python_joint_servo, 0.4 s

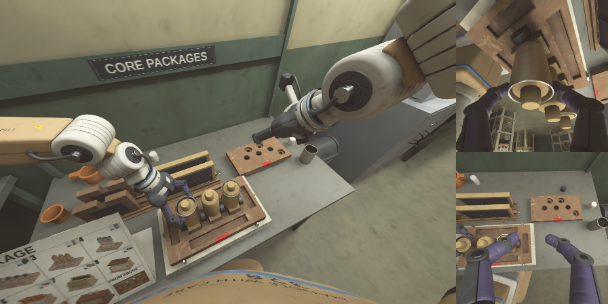R joints 139 23 -101 136 -69 2 -80, 377 -135 428, 56 14 -82, 26 -97 1, 40, tips 0 -28 146, 0 28 147. L joints 95 35 -107 120 -52 4 -17, 306 110 218, -8 -42 -91, 98 -19 0, 58, tips 0 36 146, 0 -39 146. Torso joints 580. Base. Camera 97 -6 688, 67 -5 -74, -8 -100 0
right.servo_j([2.419, 0.407, -1.767, 2.372, -1.212, 0.029, -1.402])
right.gripper.move(0.040)
right.move_thumb(0.000, -0.028, 0.146)
right.move_index(0.000, 0.028, 0.147)
left.servo_j([1.663, 0.612, -1.864, 2.093, -0.904, 0.063, -0.295])
left.gripper.move(0.058)
left.move_thumb(0.000, 0.036, 0.146)
left.move_index(0.000, -0.039, 0.146)
torso.move(0.580)
base.move(0.000, 0.000, 0.000)

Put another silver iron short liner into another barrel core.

right.servo_j([2.419, 0.407, -1.767, 2.371, -1.212, 0.029, -1.402])
right.move_index(0.000, 0.028, 0.146)
left.servo_j([1.638, 0.612, -1.874, 2.082, -0.892, 0.041, -0.316])
left.gripper.move(0.043)
left.move_thumb(0.000, 0.004, 0.135)
left.move_index(0.000, 0.008, 0.129)
